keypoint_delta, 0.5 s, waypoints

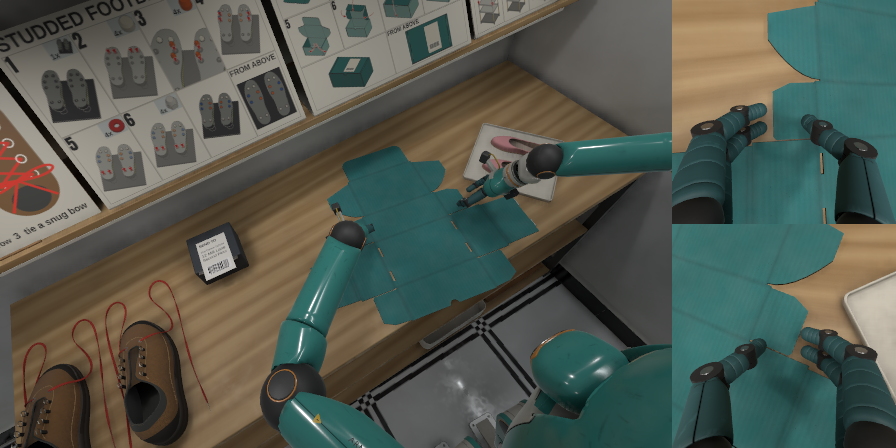R 278 798 577, -44 85 27, 71 15 69, 38, tips 0 -28 146, 12 27 147, -12 27 147. L -40 798 474, -1 85 53, 95 -15 27, 38, tips 0 28 146, 12 -27 147, -12 -27 147. Base. Camera 1636, -8 84 54, 100 10 0

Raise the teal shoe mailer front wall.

R501519499496499498502501504t500500500i500500500m500500500 L500520499504500501496501499t500500500i500500500m500500500 B500500500
